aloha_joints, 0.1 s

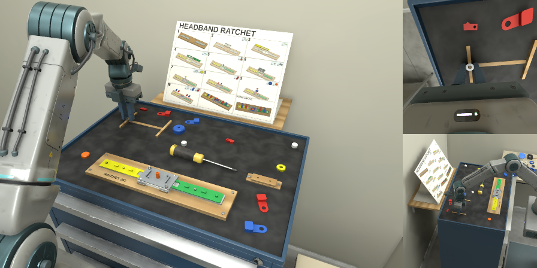R joints -16 44 10 77 -8 59 25, 626 227 19, 1 0 -100, 4 -100 0, 19. Torso joints 551. Base. Camera -39 -368 538, 74 35 -57, 43 -90 0
[-0.278, 0.767, 0.173, 1.351, -0.148, 1.030, 0.435, 0.17, 0.551, 0.000, 0.000, 0.000]

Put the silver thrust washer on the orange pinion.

[-0.275, 0.741, 0.171, 1.358, -0.141, 1.047, 0.445, 0.00, 0.551, 0.000, 0.000, 0.000]
